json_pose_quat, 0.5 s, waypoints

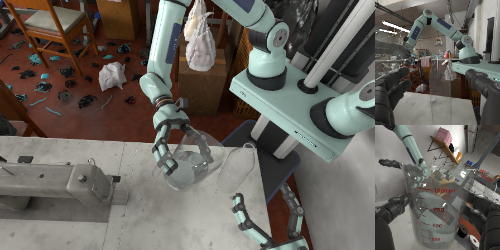R 651 -60 308, 35 93 -10, 85 -27 44, 109, tips 0 -70 177, 15 62 178, -15 61 178. L 559 138 267, -49 -87 5, -87 49 0, 116, tips 0 70 177, 15 -68 178, -15 -68 178. Camera 850 96 850, -42 -37 -83, -72 69 6
{"right": {"position": [0.651, -0.060, 0.308], "rotation": [0.246, -0.496, -0.551, -0.624], "gripper": 0.109, "thumb": [0.000, -0.070, 0.177], "index": [0.015, 0.062, 0.178], "middle": [-0.015, 0.061, 0.178]}, "left": {"position": [0.559, 0.138, 0.267], "rotation": [0.627, 0.346, -0.595, 0.365], "gripper": 0.116, "thumb": [0.000, 0.070, 0.177], "index": [0.015, -0.068, 0.178], "middle": [-0.015, -0.068, 0.178]}}

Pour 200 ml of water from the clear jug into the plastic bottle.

{"right": {"position": [0.601, -0.021, 0.329], "rotation": [0.175, -0.419, -0.618, -0.642], "gripper": 0.094, "thumb": [0.000, -0.042, 0.176], "index": [0.015, 0.043, 0.177], "middle": [-0.015, 0.042, 0.177]}, "left": {"index": [0.015, -0.069, 0.178], "middle": [-0.015, -0.069, 0.178]}}
